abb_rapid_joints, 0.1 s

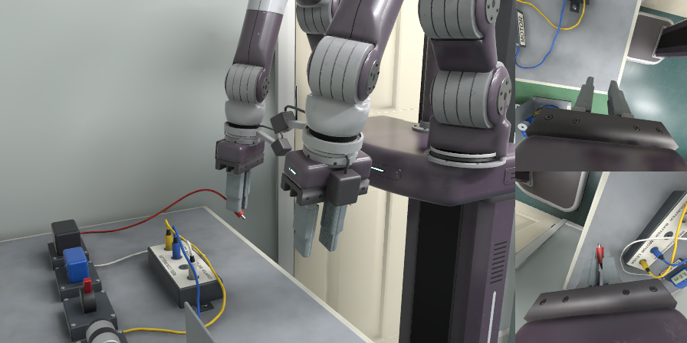R joints -29 26 13 115 -16 25 98, 381 -43 102, 7 -10 -99, 81 58 0, 12. L joints 21 30 -1 114 17 43 56, 415 279 154, 0 -21 -98, -100 0 0, 28. Torso joints 707. Base. Camera 750 791 418, -43 -86 -27, -89 45 -1
T_ROB_R: MoveAbsJ [-28.7,26.1,13.2,115.0,-15.9,25.5,97.5], vmax, fine, tool0;
T_ROB_R: g_MoveTo 12.2;
T_ROB_L: MoveAbsJ [21.1,30.3,-1.2,113.9,17.1,42.7,55.7], vmax, fine, tool0;
T_ROB_L: g_MoveTo 28.2;
Set_torso [706.7];
Set_base [0.0,0.0,0.0];

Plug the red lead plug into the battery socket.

T_ROB_R: MoveAbsJ [-40.1,26.1,16.2,110.9,-42.5,31.1,121.1], vmax, fine, tool0;
T_ROB_R: g_MoveTo 0.0;
T_ROB_L: MoveAbsJ [21.2,30.3,-1.2,113.8,17.1,42.7,55.7], vmax, fine, tool0;
